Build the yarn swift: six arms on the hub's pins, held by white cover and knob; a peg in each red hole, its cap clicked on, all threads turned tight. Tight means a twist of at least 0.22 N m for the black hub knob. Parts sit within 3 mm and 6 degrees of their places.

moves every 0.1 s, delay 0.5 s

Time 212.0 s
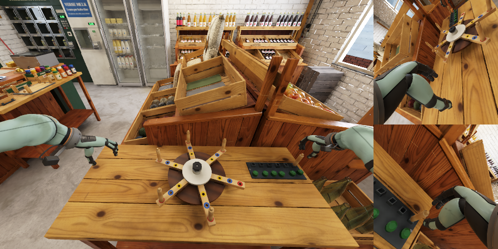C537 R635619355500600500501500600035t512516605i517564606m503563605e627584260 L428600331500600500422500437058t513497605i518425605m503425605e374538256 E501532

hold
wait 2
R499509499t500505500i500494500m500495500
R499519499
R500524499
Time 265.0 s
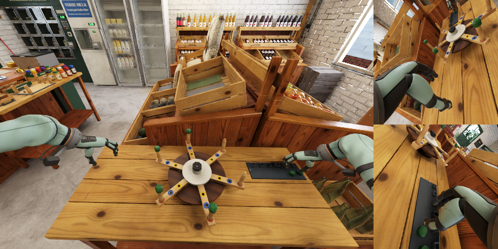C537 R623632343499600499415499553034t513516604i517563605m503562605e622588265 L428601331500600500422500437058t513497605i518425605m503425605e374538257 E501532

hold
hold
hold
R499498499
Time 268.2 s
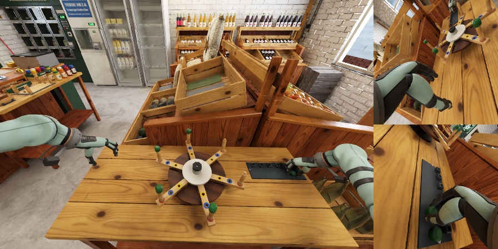C537 R626643345500600500418500558016t514525606i519553606m504553606e618591268 L428601331500600500422500437058t513497605i518425605m503425605e374538257 E501532

R453469512
R448473514
R446475514
R445475515
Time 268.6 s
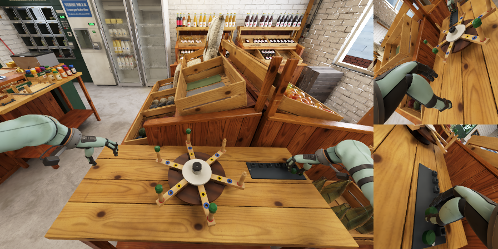C537 R620633346501600500418501558015t513525606i519552606m504553606e620589266 L428601331500600500422500437058t513497605i518425605m503425605e374538257 E501532

R445475514
R446475514
R446475514
R446474514
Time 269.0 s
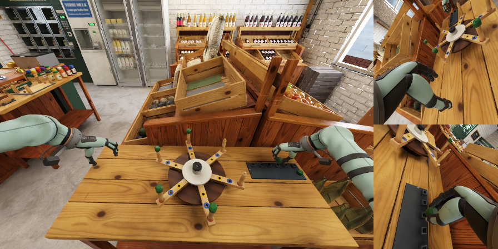C537 R601623352501600500418501558015t513525606i519552606m504553606e620588269 L428601331500600500422500437058t513497605i518425605m503425605e374538257 E501532

R446475514
R447476514e472493527
R451480512e471495525
R459487510
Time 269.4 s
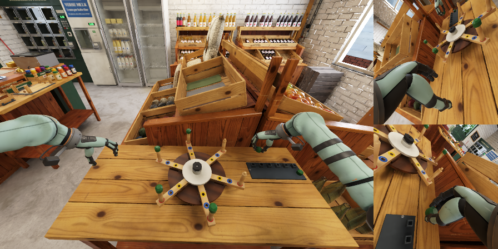C537 R574612359501600499418501558015t513525606i519552606m504553606e613586279 L428601331500600500422500437058t513497605i518425605m503425605e374538256 E501532

R474497506
R489505502501500501500
R498506499
hold
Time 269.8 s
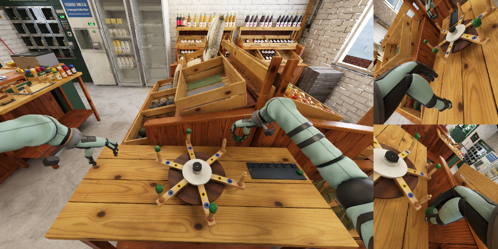C537 R552603365501600499418501558015t513525606i519552606m504553606e602582290 L428601331500600500422500437058t513497605i518425605m503425605e374538256 E501532

hold
hold
hold
hold
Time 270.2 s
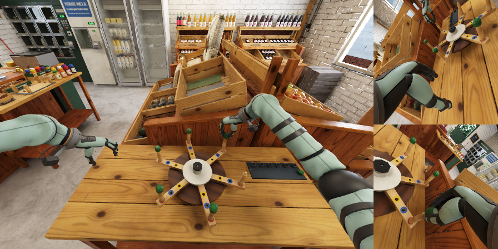C537 R546604366500600500418500558015t513525606i519552606m504553606e598582293 L428600331500600500422500437058t513497605i518425605m503425605e374538256 E501532

hold
R502498499
hold
hold
hold
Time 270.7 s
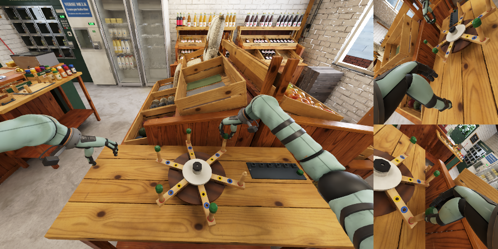C537 R546604366500600500418500558015t513525606i519552606m504553606e598582293 L428600331500600500422500437058t513497605i518425605m503425605e374538256 E501532

R501502499
R500504499
R500504499
R501504499
R501504498
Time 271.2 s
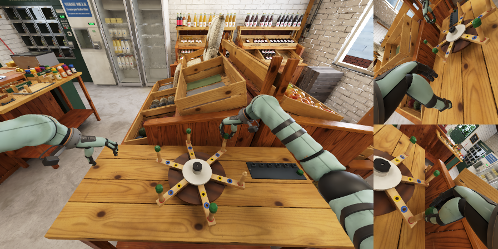C537 R547604367500600500418500558015t513525606i519552606m504553606e598582293 L428600331500600500422500437058t513497605i518425605m503425605e374538256 E501532

R500504498
R500503498
R500502499
hold
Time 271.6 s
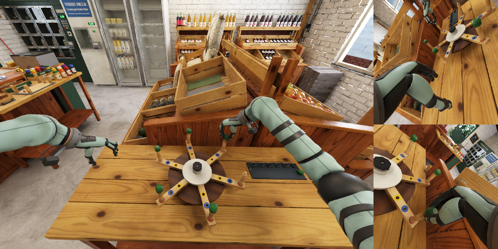C537 R547607367500600500418500558015t513525606i519552606m504553606e598583292 L428600331500600500422500437058t513497605i518425605m503425605e374538256 E501532

hold
hold
Rt499502499i499501500m500500499
Rt501500500i500499500m500499500
